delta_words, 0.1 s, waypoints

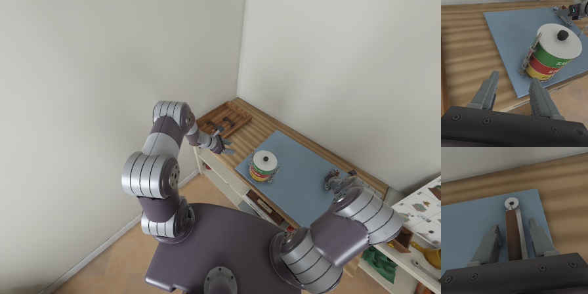R 676 813 371, 56 61 56, 70 0 -71, 48. L 55 657 474, 77 61 20, 26 -1 -97, 52. Base. Camera 1651, 0 81 59, 100 0 0

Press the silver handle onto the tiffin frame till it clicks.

R left 1 up 1 tipaway 0 L left 1 near 1 tipaway 0 B500500500
